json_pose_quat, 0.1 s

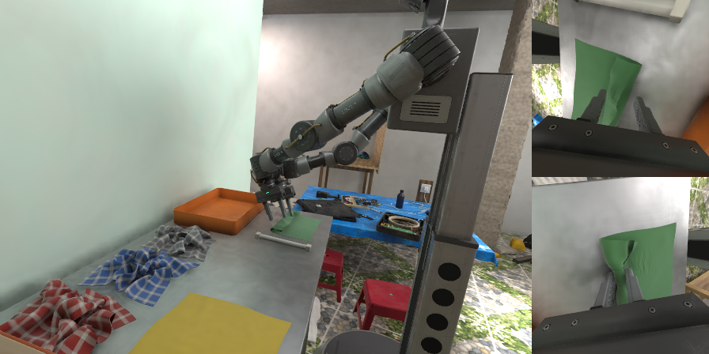R 477 -101 20, -40 -3 -92, -91 -6 40, 19. L 486 28 50, -41 -3 -91, 91 6 -41, 50. Base. Camera 143 1082 452, 35 -91 -21, -92 -38 8
{"right": {"position": [0.477, -0.101, 0.020], "rotation": [0.151, 0.715, -0.668, -0.140], "gripper": 0.019}, "left": {"position": [0.486, 0.028, 0.050], "rotation": [0.143, -0.668, -0.714, 0.153], "gripper": 0.050}, "base": [0.000, 0.000, 0.000]}

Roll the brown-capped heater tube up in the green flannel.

{"right": {"gripper": 0.016}, "left": {"position": [0.485, 0.028, 0.047], "rotation": [0.143, -0.668, -0.714, 0.152]}}
